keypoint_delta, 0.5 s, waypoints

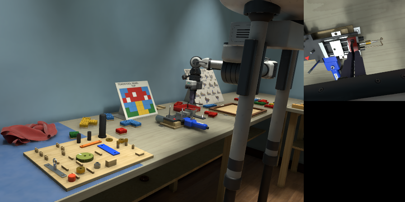R 250 279 1406, -2 100 -5, 65 5 76, 4. Base. Camera 397, 1 20 98, 100 -7 0

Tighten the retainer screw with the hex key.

R496501492490500512494500493 B500500500
